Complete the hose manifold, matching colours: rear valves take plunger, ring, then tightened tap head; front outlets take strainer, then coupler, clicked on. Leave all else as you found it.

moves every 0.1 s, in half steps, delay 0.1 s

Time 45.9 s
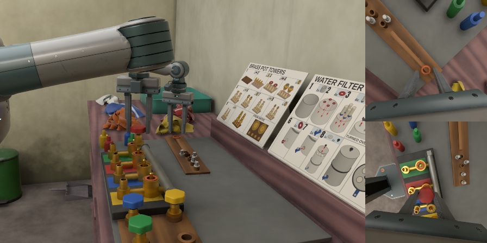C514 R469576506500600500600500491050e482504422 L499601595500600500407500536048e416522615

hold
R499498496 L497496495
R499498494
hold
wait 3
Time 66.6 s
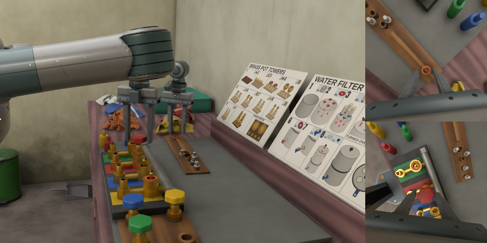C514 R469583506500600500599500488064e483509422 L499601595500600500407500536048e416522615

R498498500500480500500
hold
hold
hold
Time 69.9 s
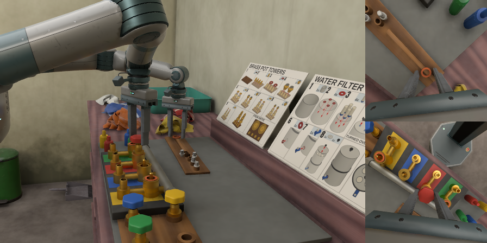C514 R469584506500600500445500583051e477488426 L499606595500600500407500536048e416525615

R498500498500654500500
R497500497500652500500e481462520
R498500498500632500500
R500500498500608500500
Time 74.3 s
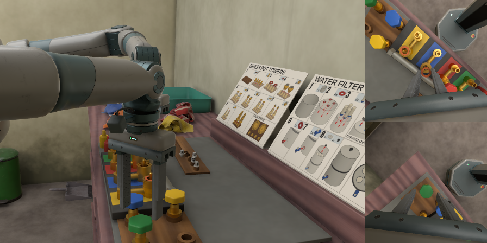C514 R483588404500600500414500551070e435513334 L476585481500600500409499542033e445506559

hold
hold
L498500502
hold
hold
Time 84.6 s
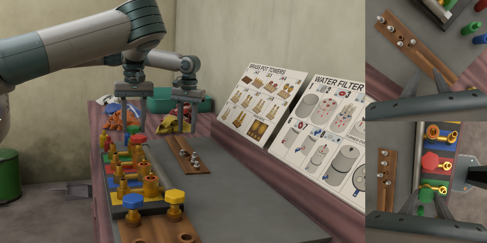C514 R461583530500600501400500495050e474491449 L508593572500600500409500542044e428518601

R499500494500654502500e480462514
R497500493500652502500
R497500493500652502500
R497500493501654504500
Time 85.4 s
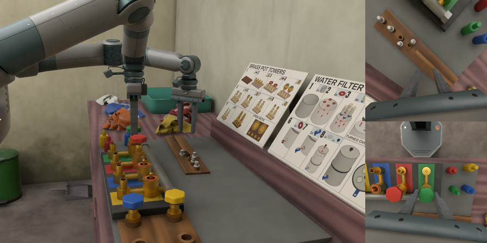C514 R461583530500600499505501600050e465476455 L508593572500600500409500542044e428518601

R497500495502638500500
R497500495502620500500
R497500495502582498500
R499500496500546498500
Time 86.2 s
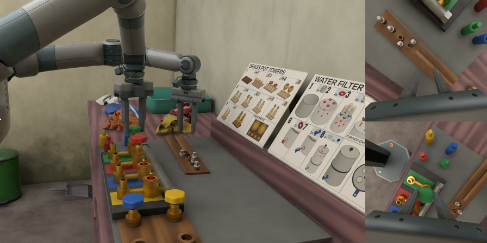C514 R461583530500600500579500561050e459469458 L508593572500600500409500542044e428518601

R499500496500502500514
hold
hold
hold
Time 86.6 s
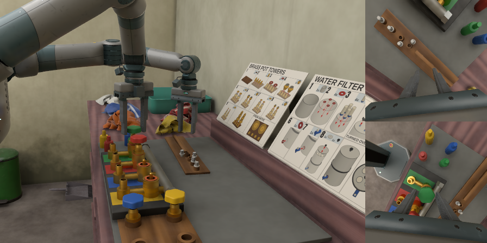C514 R461583530500600500580501560064e459469458 L509593572500600500409500542044e428518601

R498496498
R498486498
R497476497
R498462498500498498500
R500454492500494498500 L497496497
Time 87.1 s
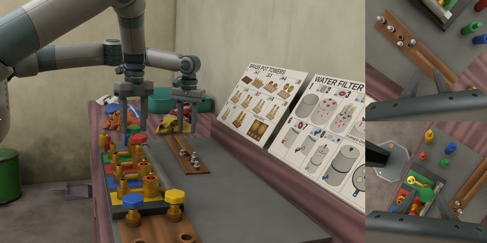C514 R461581530500600500580500561064e459467458 L508593572500600500409500542044e428518601

R508452475500480500500 L493490492
R517456452500462500500 L485482486500496500500
R528466420500436500500 L466468468500492500500
R538474394500414500506 L445458451500486500500
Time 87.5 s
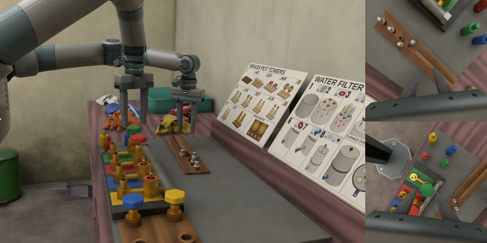C514 R463574526500600500571500570064e460465449 L507592571500600500409500541044e427517602

R546482377500398500500 L424446434500482500500
R550490368500390500500e545538354 L412440425500478500526e474458523
R550496366500388500500e537546352 L406436418500478500500e478452518
R551502364500386500500e530552353 L404434417500476500500e479450510
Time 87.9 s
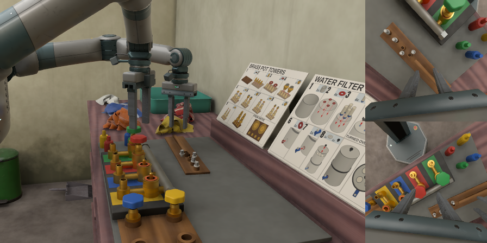C514 R471572507500600500524500597070e467470426 L496584561501600500405501532070e423510606

R551506364500386500500e522558355 L402436417500476502500e485452505
R551510364498386500500 L402438417500476502500e488454499
R550514366498386500500 L402446417498476502500e491458496
R548516365498386500500 L402454417498476502500e494460490
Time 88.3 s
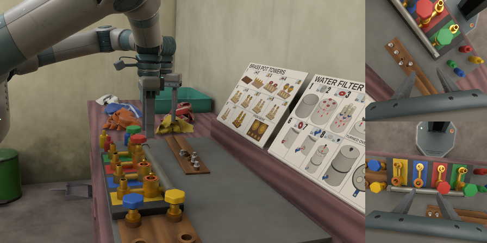C514 R480573486500600501462499593070e470478402 L482574548501600501402501520070e420502607

R550518366500386500500 L405466420498476502500
R548522365500384500500 L409478422500478502500
R550524366498384500500e477564382 L424494436500482502500
R550528366498386500500e471562389 L439508450500486502500
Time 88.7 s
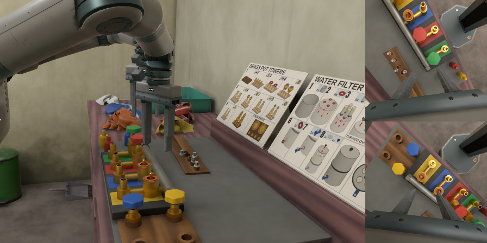C514 R488576464500600501415499553070e468489381 L467569535501600500400501507070e420497605

R549532370498388498500e468558403 L461520471
R546536377498394500500e468560411 L479524485
R537538398498410500500e472550430 L489520493
R528538420498432500500
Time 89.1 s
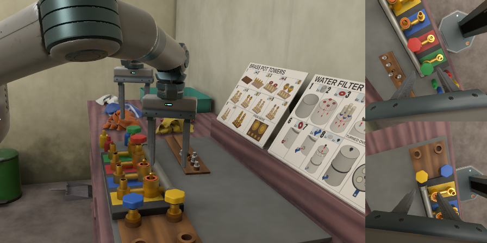C514 R496581444500600500400500495070e463498366 L462572530501600500400501502070e421497604

R517534451498456500500
R508528475
R502518492
hold
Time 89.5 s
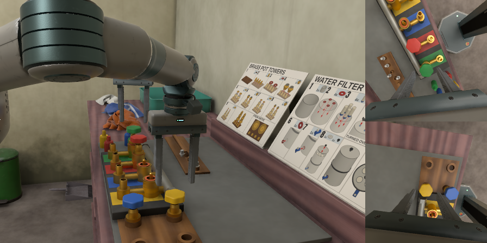C514 R500587436499600500404499471070e461502362 L461573529500600500400500502070e421498604

hold
L498498502
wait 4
R497498503 L499500506
hold
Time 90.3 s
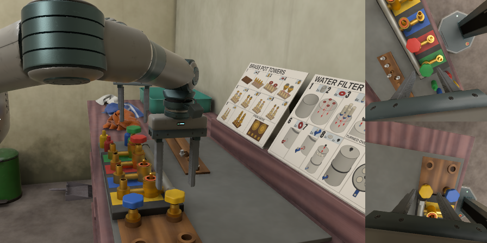C514 R500588435500600500404499470070e462503362 L461573529500600500400500502070e421498604

hold
R497496503
hold
hold
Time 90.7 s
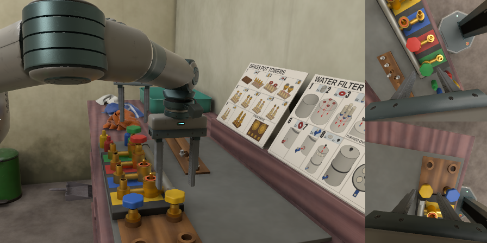C514 R500588436500600500404499471070e462503362 L462573530500600500400500502070e421498604

hold
R498502502 L498502502
R498508502 L498508502
R498522502 L498522502
R498534502 L498534502
R498542502 L498542502
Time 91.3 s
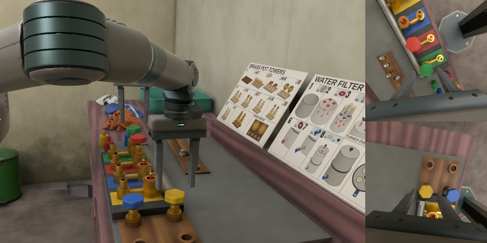C514 R500590436500600500404499471070e462504362 L462575530500600500400500502070e421500604

R498542502 L498542502
R496532501 L496534501
R496520499 L496522501
hold
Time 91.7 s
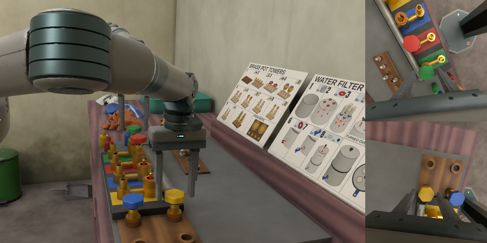C514 R500596436499600499404499471070e463507363 L462582530500600500400500502070e422503605

R498502502
hold
hold
R498498502500500498460 L500498502500498500460
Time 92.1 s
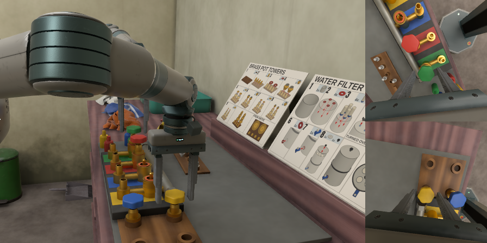C514 R500597436500600500404499471070e463507363 L461583530500600500400500502070e422504605

R498498502500500498460 L498498502500498500460
R498498502500500500460 L498498502500500500460
R498498500500500500490 L498498500500500500490
R498494502500500500490 L498498500500504500490
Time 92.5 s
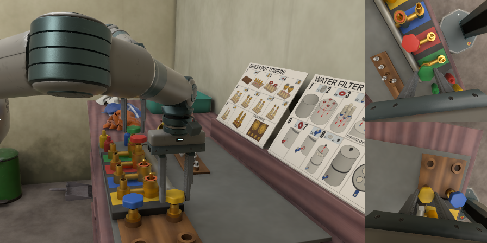C514 R500598436500600500404500471050e463507363 L461583530500600500400500502050e422504605

R498484502500500500490e500490502 L498498500500522500490
R498468502e498482502 L498498500500548500500
R498450502500498500500e496478501 L498498502500582500500
R496434501500494500500e492474498 L498498502500612500500
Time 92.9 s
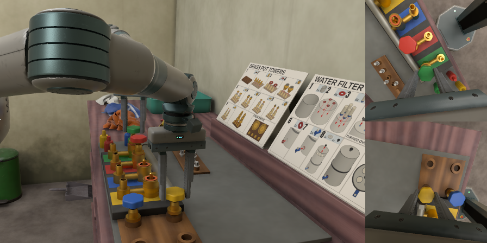C514 R500594436500600500404500470050e463505362 L461583530500600500403500523050e422504605

R492422507500476500500e492468500 L498498502500632500500
R487414513500454500500e493466505 L498498502500640502500
R480416524500420500500e498470510 L498498502500644502500
R472422535500394500500e504476517 L498498502500644502500
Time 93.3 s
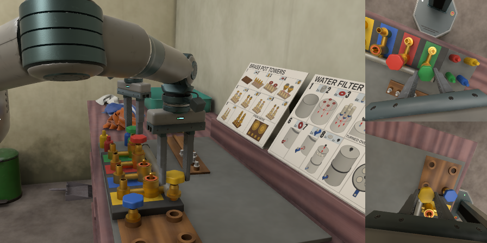C514 R498582438500600500413500451050e461500362 L462583530501600500444501583050e423508606

R469432540500376500500e508478520 L498498502500646502500
R466442542500366500500e511484523 L498498502502646500500
R466452542500362500500e513486525 L498498502502646500500
R464460541500360500500e515492526 L498498502502646500500
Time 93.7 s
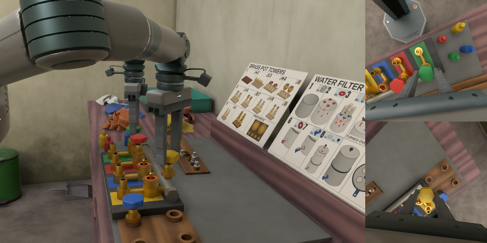C514 R494572444500600500466500406050e462497365 L462583530500600499520501598050e423511606

R466472542500360500500e517496526 L497498503502646500500
R466482542500360500500e520502529 L497498503502646500500
R466494542500362500500e522506531 L497498503502644500500
R466502544500364500500e524512532 L497498503502644500500
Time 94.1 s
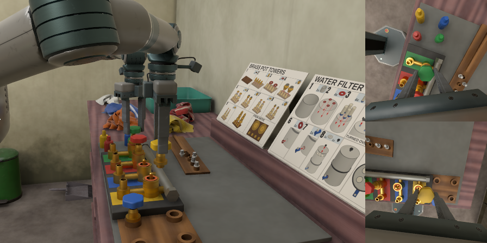C514 R488569450500600500541500409050e464497369 L461583530500600500584500554050e423513606

R469514540500374500500e524518530 L497498503502646500500
R472522535500390500500e523520528 L497498503500646500500
R478528524500418500500 L497498503502646500500
R484528517500448500500 L499498504502646500500
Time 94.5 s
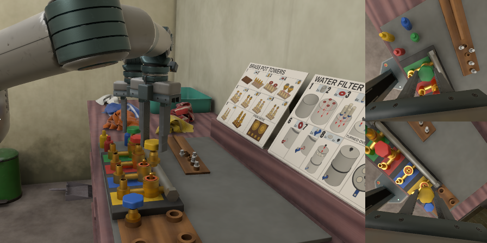C514 R484572455500600500587500450050e467499373 L461583530500600500597499477050e424516606

R492520510500472500500 L499498504502646500500e502512500
R495510505 L499498504502644500500
L499498504502644500500
L499498504502644500500
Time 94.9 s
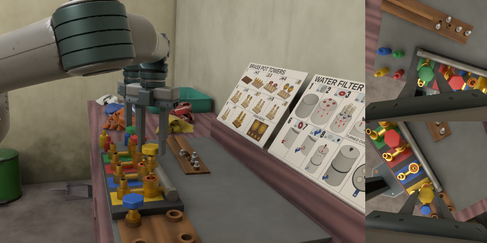C514 R483575457499600500592500461050e468501373 L461583530501600499552499415050e424518607

L499498504502646500500e506510493
L499498504502646500500
L500498502504646501500
L500498502502642500500
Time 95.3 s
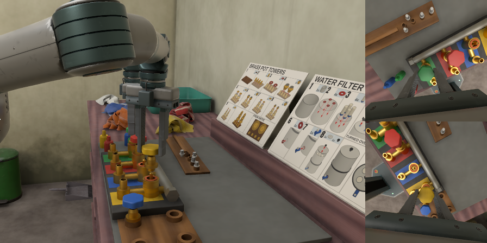C514 R483575457499600500592500462050e468501373 L461583530500600499475499403050e424520607

L500498502502624500500e506504493
L500498502502598498500
L500498502502562498500
hold
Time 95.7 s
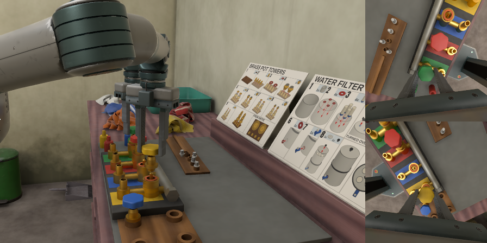C514 R483575457499600500592500461050e468501373 L461583530500600499425499434050e424521607

hold
hold
hold
hold
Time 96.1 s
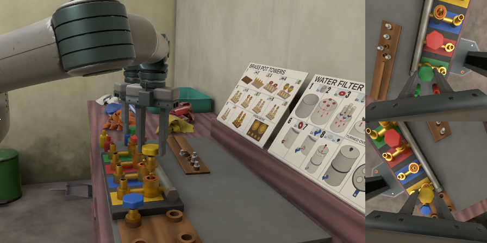C514 R483575457499600500592500461050e468501373 L461583530500600499422499438050e424521607

R498500502 L500498502502460498514
R498504502 L500498502502418500500
R498514502 L498498500502380500500
R498524500 L498498500500362500500e500490498
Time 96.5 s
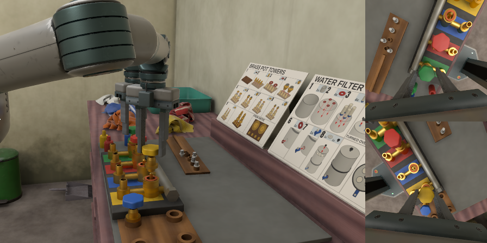C514 R483576457499600500592500461050e469501373 L462583530500600500447500415064e424521606

R498530500 L496498499500354498500
R496530499 L496498501500350498500
R496522501 L496498501500348500500
R498514502 L498498502500348500500e501486496
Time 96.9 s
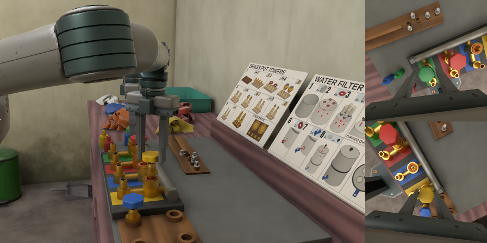C514 R483581456499600500592500461050e469504373 L461583530500600500525500403064e424519606

L498498500500348500500
L498498500500348500500
L498498500500348500500
L498498502500348500500e498484500
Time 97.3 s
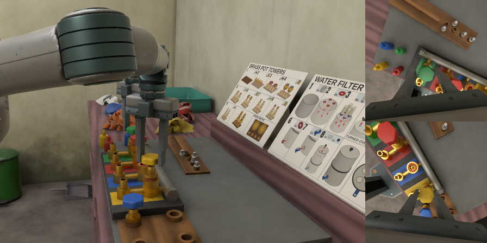C514 R483582456500600500592500461050e469504374 L461583530500600500588500453064e424517606

L498498502500348500500
L498498502500348500500
L498498502500348500500
L498500502500348500500e498486500
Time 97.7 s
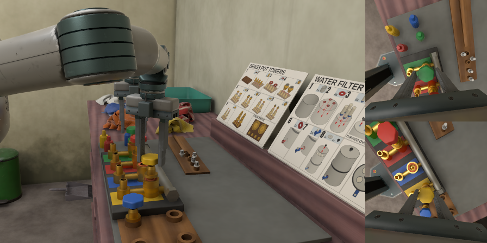C514 R483582456500600500592500461050e469504374 L461583530500600500594500534064e423514606

L498500500500348500500
L498498500500348500500
L498498500500350500500
L498498502500350500500e498482498
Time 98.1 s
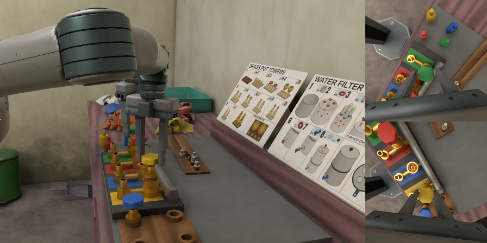C514 R483582456500600500592500461050e469505374 L461583530500600500538500593064e423512606

L498498502500354500500
L498498500500366500500
L498498500500404500500
L498500500500446500500
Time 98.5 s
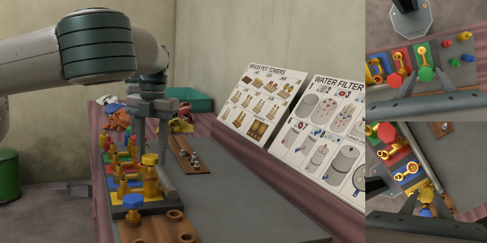C514 R483582456499600500592500461050e469504374 L461583530500600500466500594064e423509606

L498498502
hold
L498498502
hold
